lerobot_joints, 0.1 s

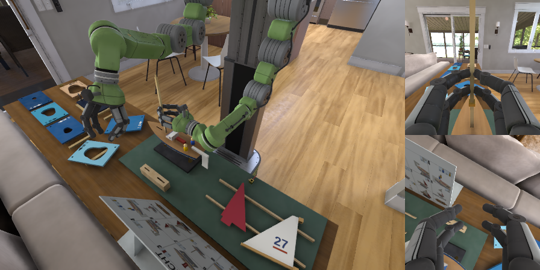R joints -14 32 53 26 148 101 -138, 735 -35 1062, 45 11 -89, 48 -87 14, 37, tips 18 -26 147, 18 27 147, -18 26 146, -18 -26 146. L joints -4 5 11 73 124 -105 31, 480 -78 971, 0 -100 2, -100 0 -2, 1, tips 19 7 145, 18 -9 145, -18 -9 145, -18 8 145. Torso joints 742. Base. Camera 878 447 1452, -56 -45 -70, -62 79 -1
{"right_j1.pos": -14.0, "right_j2.pos": 32.0, "right_j3.pos": 53.5, "right_j4.pos": 26.2, "right_j5.pos": 148.4, "right_j6.pos": 101.3, "right_j7.pos": -138.1, "right_grip.pos": 29, "right_thumb_x.pos": 18.3, "right_thumb_y.pos": -26.0, "right_thumb_z.pos": 146.7, "right_index_x.pos": 18.4, "right_index_y.pos": 26.6, "right_index_z.pos": 147.1, "right_middle_x.pos": -18.4, "right_middle_y.pos": 25.8, "right_middle_z.pos": 146.4, "right_ring_x.pos": -18.4, "right_ring_y.pos": -26.1, "right_ring_z.pos": 146.5, "left_j1.pos": -3.7, "left_j2.pos": 4.9, "left_j3.pos": 11.0, "left_j4.pos": 72.9, "left_j5.pos": 124.4, "left_j6.pos": -104.8, "left_j7.pos": 30.8, "left_grip.pos": 1, "left_thumb_x.pos": 18.6, "left_thumb_y.pos": 7.3, "left_thumb_z.pos": 145.3, "left_index_x.pos": 18.4, "left_index_y.pos": -9.5, "left_index_z.pos": 145.5, "left_middle_x.pos": -18.4, "left_middle_y.pos": -8.8, "left_middle_z.pos": 145.4, "left_ring_x.pos": -18.4, "left_ring_y.pos": 8.1, "left_ring_z.pos": 145.5, "t1.pos": 741.7, "forward.pos": 0.0, "left.pos": 0.0, "turn_left.pos": 0.0}

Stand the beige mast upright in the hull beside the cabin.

{"right_j1.pos": -13.9, "right_j2.pos": 32.3, "right_j3.pos": 53.2, "right_j4.pos": 26.0, "right_j5.pos": 148.5, "right_j6.pos": 101.2, "right_j7.pos": -138.1, "right_grip.pos": 29, "right_thumb_x.pos": 18.3, "right_thumb_y.pos": -26.0, "right_thumb_z.pos": 146.7, "right_index_x.pos": 18.4, "right_index_y.pos": 27.0, "right_index_z.pos": 147.0, "right_middle_x.pos": -18.4, "right_middle_y.pos": 25.6, "right_middle_z.pos": 147.0, "right_ring_x.pos": -18.4, "right_ring_y.pos": -26.2, "right_ring_z.pos": 146.4, "left_j1.pos": -3.7, "left_j2.pos": 5.4, "left_j3.pos": 10.4, "left_j4.pos": 71.8, "left_j5.pos": 124.3, "left_j6.pos": -104.8, "left_j7.pos": 29.6, "left_grip.pos": 0, "left_thumb_x.pos": 18.4, "left_thumb_y.pos": -22.2, "left_thumb_z.pos": 124.9, "left_index_x.pos": 18.4, "left_index_y.pos": 33.3, "left_index_z.pos": 110.7, "left_middle_x.pos": -18.4, "left_middle_y.pos": 34.8, "left_middle_z.pos": 111.3, "left_ring_x.pos": -18.4, "left_ring_y.pos": -34.1, "left_ring_z.pos": 112.5, "t1.pos": 741.4, "forward.pos": 0.0, "left.pos": 0.0, "turn_left.pos": 0.0}
